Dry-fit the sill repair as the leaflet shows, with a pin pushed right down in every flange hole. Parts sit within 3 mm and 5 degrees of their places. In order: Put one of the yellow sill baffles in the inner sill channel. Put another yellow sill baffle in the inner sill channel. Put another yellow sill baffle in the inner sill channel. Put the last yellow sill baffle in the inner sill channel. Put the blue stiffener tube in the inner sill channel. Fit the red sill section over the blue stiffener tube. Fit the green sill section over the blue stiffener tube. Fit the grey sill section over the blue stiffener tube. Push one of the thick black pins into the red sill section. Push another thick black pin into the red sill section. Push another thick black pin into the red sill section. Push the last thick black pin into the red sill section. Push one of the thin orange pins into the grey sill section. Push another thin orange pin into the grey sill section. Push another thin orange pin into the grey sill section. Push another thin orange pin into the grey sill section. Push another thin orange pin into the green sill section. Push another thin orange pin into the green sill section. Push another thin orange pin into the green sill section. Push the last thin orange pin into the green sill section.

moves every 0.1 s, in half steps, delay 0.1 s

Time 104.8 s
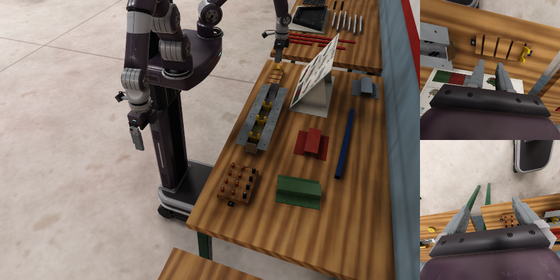C543 R441681435500600500536500593094e452571480 L590713628500600499536501593028e557593620

L536510619
L529528601
L520548569
L512562538
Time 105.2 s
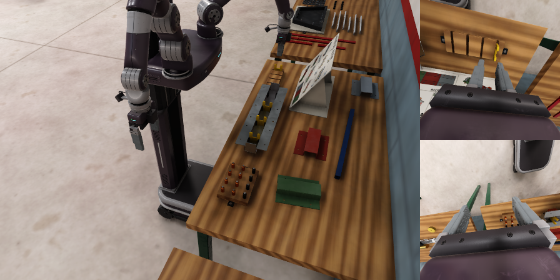C543 R441681435500600500536500593094e452571480 L596717651500600499536501593028e559601635

L505566515
L500558504
L499540502
L499518502
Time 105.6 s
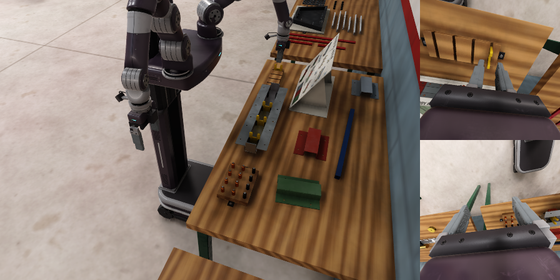C543 R441681435500600500536500593094e452571480 L598730654500600500536500593028e563614640

L497504501500500500500
hold
hold
hold
L498538499
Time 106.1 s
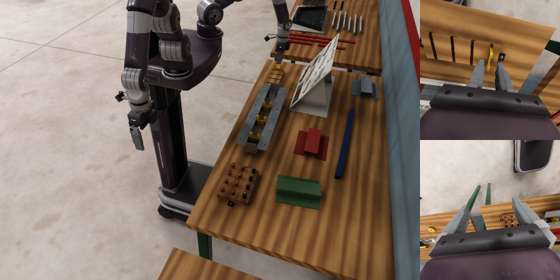C543 R441681435500600500536500593094e452571480 L597731654500600500536500593028e563615640

L498572499500500500494
L498564499
L499532502
L497512501
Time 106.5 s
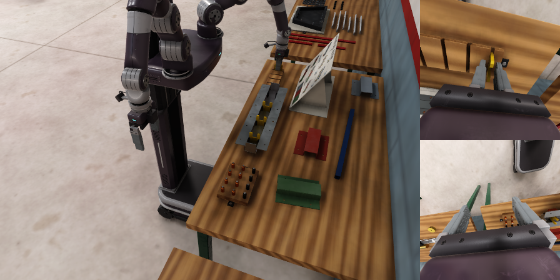C543 R441680435500600500536500593094e452571480 L597743654500600500536500593022e566625640

hold
hold
L498498499498500499479
hold
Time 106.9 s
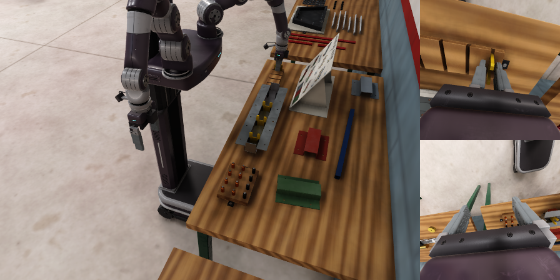C543 R441681435500600500536500593094e452571480 L597743654500600500536500593022e566625641

L499500502500500500500
hold
L499498502
L500494500
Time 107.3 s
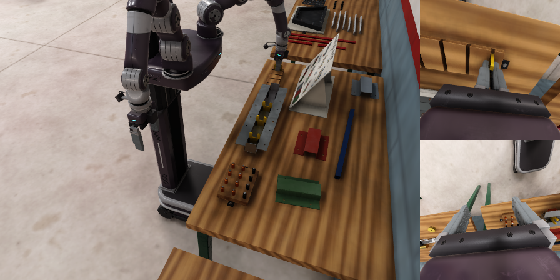C543 R441681435500600500536500593094e452571480 L597743654500600500536500593010e566625641

L500486500
L499474502
L497466501
L497460501
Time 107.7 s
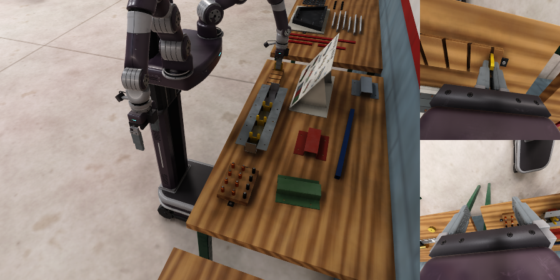C543 R441681435500600500536500593094e452571480 L597740654500600500536500593010e565622640

L498458499
L498464499
L500474500
L499486502
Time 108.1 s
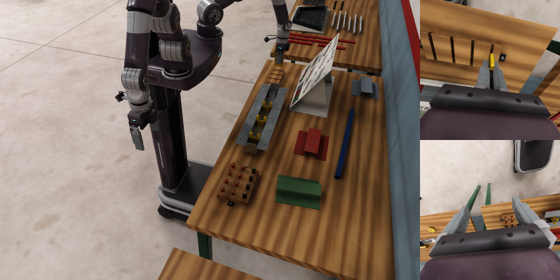C543 R441681435500600500536500593094e452571480 L597732654500600500536500593010e564615640

hold
hold
hold
L498476496
Re499500502 L495452485e495452490
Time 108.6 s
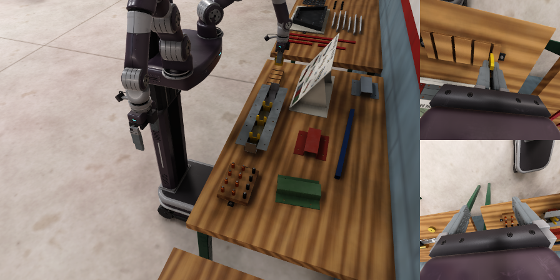C543 R441681435500600500536500593094e452571480 L597731654500600500536500593010e563614640

L486440458
L476446428
L472464409
L470482398
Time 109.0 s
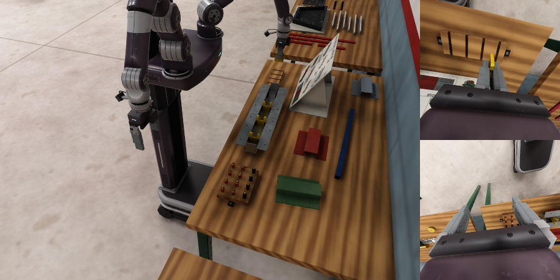C543 R441680435500600500536500593094e452571480 L595720646501600500535500593010e561602634

L469494395
L471498396
L469502395
L469500395
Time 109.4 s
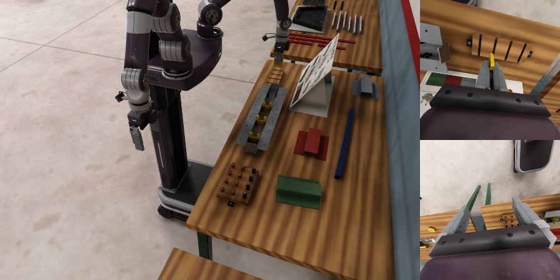C543 R441681435500600500536500593094e452571480 L589718624500600501536499593010e561596620

L469500395
L468500397
L470500398
L470502398
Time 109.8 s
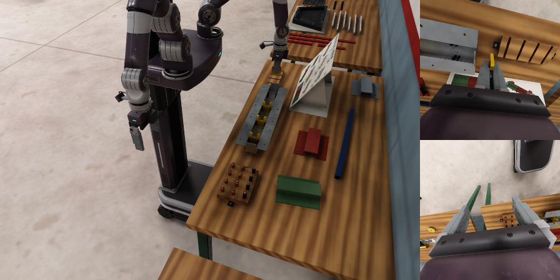C543 R441681435500600500536500593094e452571480 L583718601500600501536499593010e559595604

L473508407498502499500
L476516421
L484528447
L492534476499500502500
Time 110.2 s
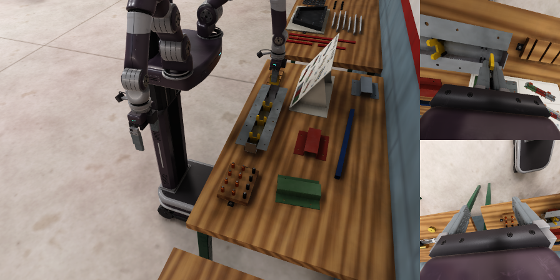C543 R441681435500600500536500593094e452571480 L577720581501600501536499593010e556596589

L497524493
hold
hold
hold
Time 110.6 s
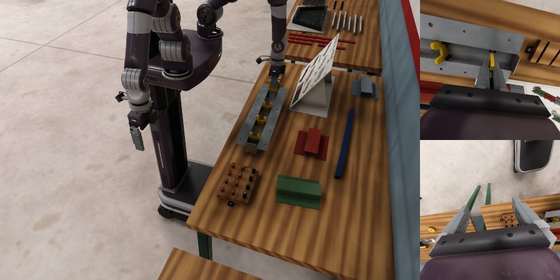C543 R441681435500600500536500593094e452571480 L576725578500600500536500593010e558600585

hold
hold
hold
L500500504
hold
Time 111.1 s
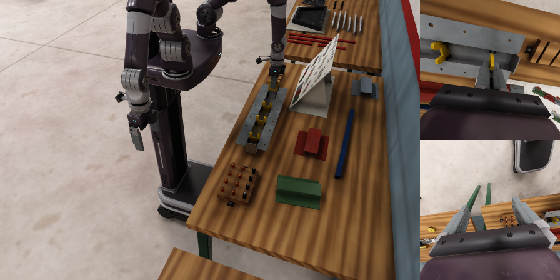C543 R441681435500600500536500593094e452571480 L576724578500600500536500593010e558600585

hold
hold
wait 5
L501508506
L500518507
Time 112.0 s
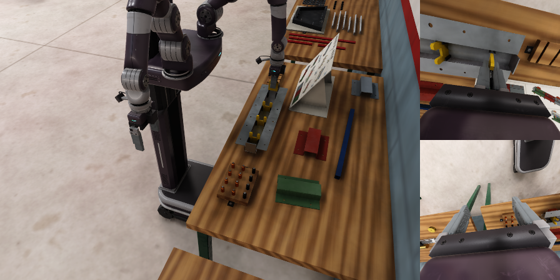C543 R441681435500600500536500593094e452571480 L576725578500600500536500593010e558600585

L501522506498498499500
L501524503
L499526502500500500500
L499528502
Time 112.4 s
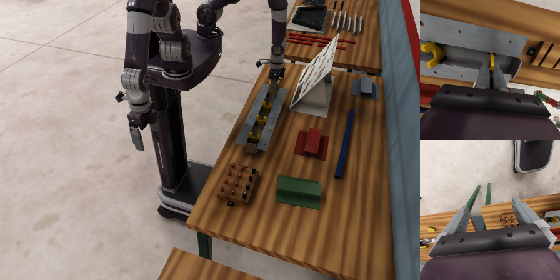C543 R441681435500600500536500593094e452571480 L577730578500600500535500594010e560604585

L499528502
L498526503
L501516503
hold
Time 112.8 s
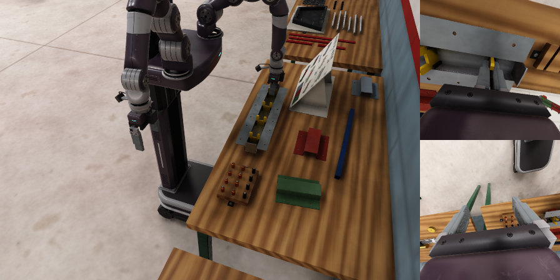C543 R441681435500600500536500593094e452571480 L576736578500600500536500593010e562610584

hold
hold
L499500502500500500512
hold
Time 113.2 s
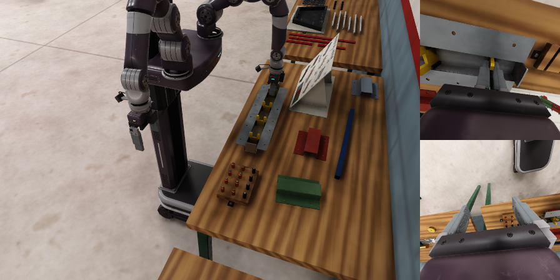C543 R440681435500600500536500593094e452571480 L577736578500600500536500593014e562610584

hold
hold
L498494503
L498470503
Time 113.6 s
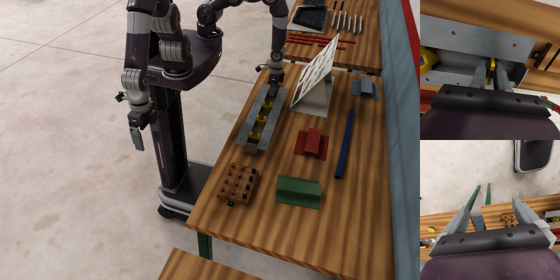C543 R441681435500600500536500593094e452571480 L577736578500600500536500593022e562611584

L498440503
L489404498
L473384490500500500519
L441394477
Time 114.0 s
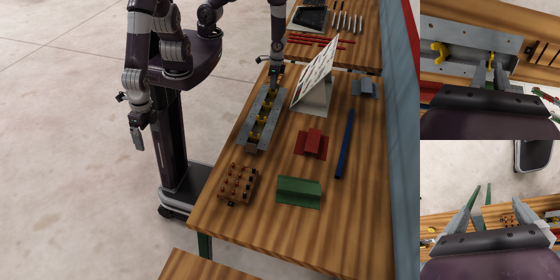C543 R441681435500600500536500593094e452571480 L575721578500600500536500593022e557600586

L416420468500500500518
L419452468
L437480477
L465496488
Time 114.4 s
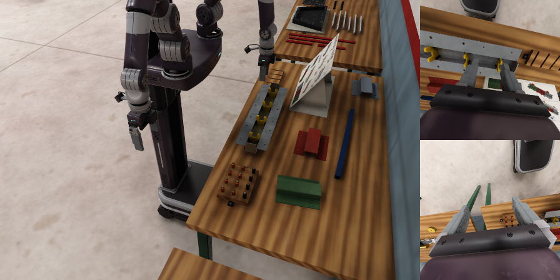C543 R440681435500600500536500593094e452571480 L560706571502600500535499593051e542583583

hold
hold
hold
B501500500
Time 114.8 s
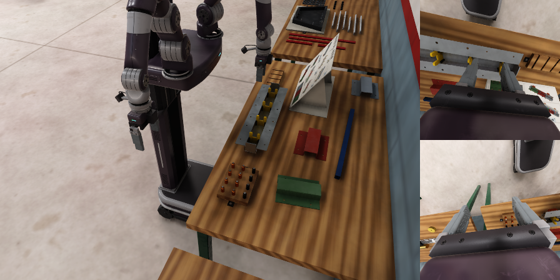C543 R441681435500600500536500593094e452571480 L557706570501600500535500593051e539582582

B507498500
B518495500
B531492500
B543489500
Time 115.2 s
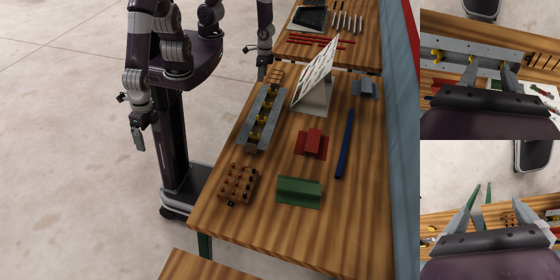C543 R445680432500600500536500593094e458571476 L561706567501600500535500593051e545582577

B552487501
B558485501
B561484500
B561484500
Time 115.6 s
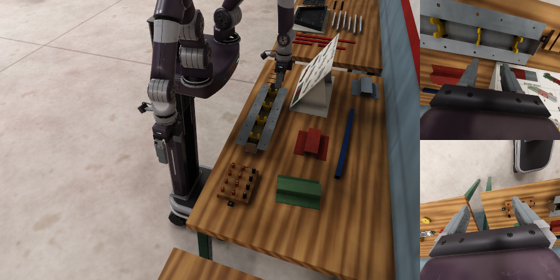C543 R464681418500600500536500593094e472571465 L581706553500600500535500594051e560582567

B557486501
B550487501
B542489500
B531492500
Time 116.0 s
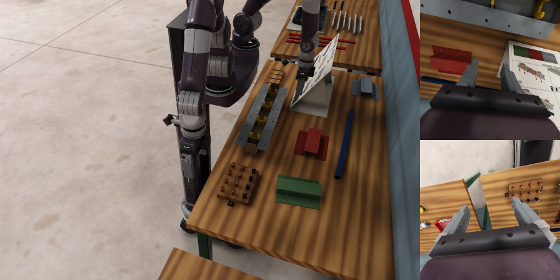C543 R485681404499600500536500593094e493571451 L601706539500600500535500594051e580582553

B518496500
hold
hold
hold
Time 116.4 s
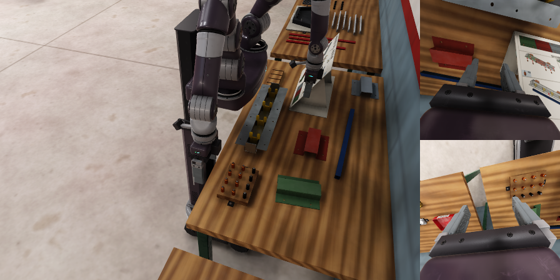C543 R490681400500600500536500593094e500571446 L606706535500600500535500594051e588582547

hold
hold
hold
hold
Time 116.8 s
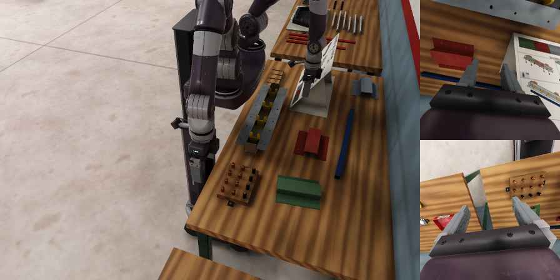C543 R489681400500600500536500593094e500571446 L605706536500600500535500594051e588582547

hold
hold
hold
L518512486
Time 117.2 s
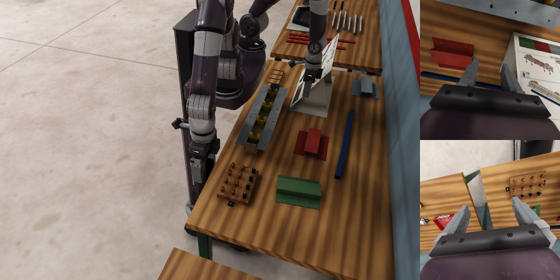C543 R489681400500600500536500593094e500571446 L605706536501600500535500594051e588582547

L543526466
L569542447
L585552433500502500500
L585554433500512500500
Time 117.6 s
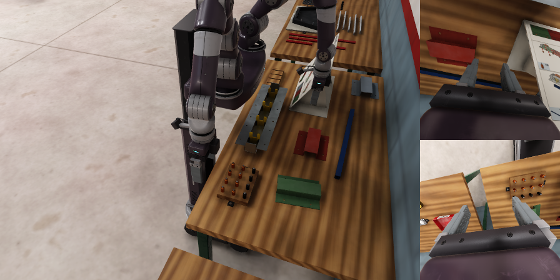C543 R489681400500600500536500593094e500571446 L618715525500600501536499593051e596593540

L573548440498526499500
L558536454497546498500
L543526466498564499500
L537522471498572499500
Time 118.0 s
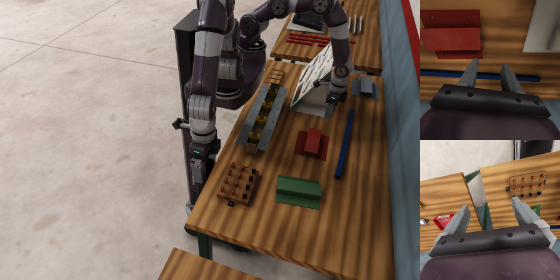C543 R490681400500600500536500593094e500571446 L631723515500600500558500582051e601604536

L534522472498572499500
L534520472498572499500
L533520474498572499500
L531518477498572499500
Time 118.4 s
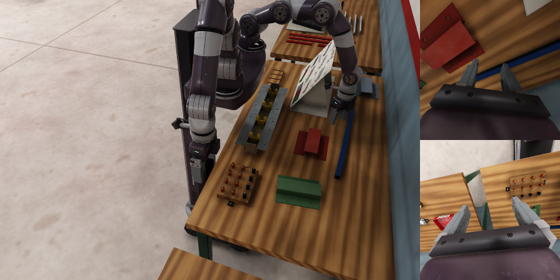C543 R489681400500600500536500593094e500571446 L638727508499600500592500540051e604613533

L527518479498572499500
L524516480498572499500
L522514483500570500500
L518514486500564500500
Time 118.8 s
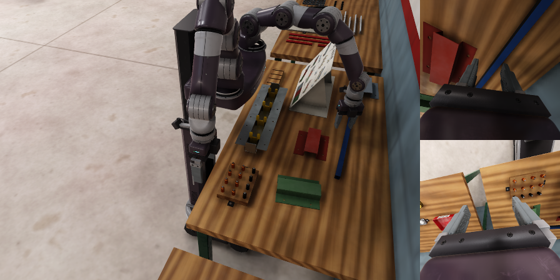C543 R489681400500600500536500593094e500571446 L645732503499600500598501481051e607623530

L518514486498554499500
L518522486498532499500
L517530487
L511522493
